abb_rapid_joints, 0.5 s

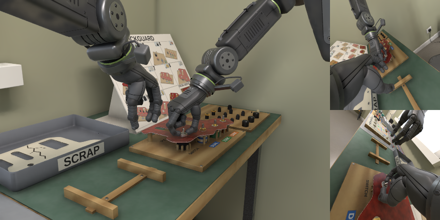R joints 93 18 -132 98 96 -8 -12, 435 40 30, 1 7 -100, 11 99 7, 6, tips 14 26 90, 15 53 90, 5 36 56, -8 34 50, -18 34 45. L joints 82 73 -104 129 83 -38 -14, 383 178 108, 0 0 -100, -38 92 0, 40, tips 13 -13 104, 20 -66 105, 6 -65 105, -8 -34 56, -18 -33 50. Torso joints 798. Base. Camera -68 461 273, 78 -57 -26, -59 -81 1
T_ROB_R: MoveAbsJ [93.1,17.6,-131.9,98.5,96.4,-8.1,-12.0], vmax, fine, tool0;
T_ROB_R: g_MoveTo 6.3;
T_ROB_R: Set_thumb [13.9,25.9,90.0];
T_ROB_R: Set_index [15.3,53.2,90.4];
T_ROB_R: Set_middle [5.5,36.4,55.6];
T_ROB_R: Set_ring [-8.2,33.5,50.0];
T_ROB_R: Set_little [-18.0,33.8,45.2];
T_ROB_L: MoveAbsJ [81.8,72.6,-104.3,128.5,82.7,-38.2,-14.2], vmax, fine, tool0;
T_ROB_L: g_MoveTo 39.8;
T_ROB_L: Set_thumb [12.8,-13.1,104.3];
T_ROB_L: Set_index [19.6,-65.7,105.2];
T_ROB_L: Set_middle [5.5,-65.3,104.9];
T_ROB_L: Set_ring [-7.9,-33.9,55.6];
T_ROB_L: Set_little [-17.7,-32.6,50.0];
Set_torso [797.7];
Set_base [0.0,0.0,0.0];

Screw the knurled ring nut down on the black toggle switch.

T_ROB_R: MoveAbsJ [74.3,19.7,-103.5,81.9,119.1,-49.0,-72.2], vmax, fine, tool0;
T_ROB_R: g_MoveTo 9.7;
T_ROB_R: Set_thumb [13.4,23.9,90.0];
T_ROB_R: Set_index [14.8,55.0,90.4];
T_ROB_R: Set_middle [5.5,36.5,56.6];
T_ROB_R: Set_ring [-8.2,33.6,50.7];
T_ROB_R: Set_little [-17.9,33.8,45.9];
T_ROB_L: MoveAbsJ [81.8,72.6,-104.3,128.5,82.8,-38.1,-14.4], vmax, fine, tool0;
T_ROB_L: g_MoveTo 39.4;
T_ROB_L: Set_thumb [13.0,-12.8,104.3];
T_ROB_L: Set_index [19.6,-65.1,105.2];
T_ROB_L: Set_middle [5.0,-66.1,104.9];
T_ROB_L: Set_ring [-8.7,-33.9,55.8];
T_ROB_L: Set_little [-17.5,-32.6,50.1];
